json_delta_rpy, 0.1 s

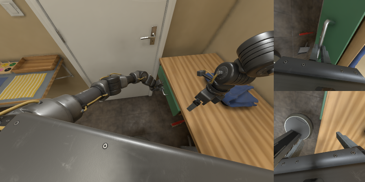R 389 -244 971, 0 0 -100, 70 -71 0, 110. L 630 -110 713, 23 -67 -70, 24 -66 71, 12. Base. Head 12 56. Camera 118 16 1391, 55 12 -83, 21 -98 0

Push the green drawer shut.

{"left": {"position": {"x": 0.8, "y": -2.3, "z": 0.0}, "grip": 0.00}}
